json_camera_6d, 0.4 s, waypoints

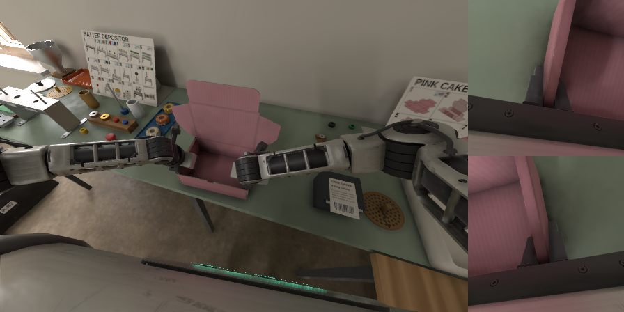R 60 73 582, 11 19 97, 97 20 -15, 9. L -168 26 616, 11 19 98, 97 21 -15, 9. Base. Head 9 54. Camera 536, 0 -59 -80
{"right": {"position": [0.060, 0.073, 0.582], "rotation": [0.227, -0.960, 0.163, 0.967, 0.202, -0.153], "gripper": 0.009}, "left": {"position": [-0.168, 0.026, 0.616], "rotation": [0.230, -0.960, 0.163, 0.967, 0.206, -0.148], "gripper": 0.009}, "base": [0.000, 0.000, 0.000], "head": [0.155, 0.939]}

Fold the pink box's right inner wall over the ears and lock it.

{"right": {"position": [0.058, 0.082, 0.595], "rotation": [0.230, -0.959, 0.164, 0.967, 0.207, -0.149], "gripper": 0.024}, "left": {"position": [-0.169, 0.028, 0.619], "rotation": [0.231, -0.959, 0.164, 0.967, 0.208, -0.151], "gripper": 0.000}, "base": [0.000, 0.000, 0.000], "head": [0.154, 0.938]}
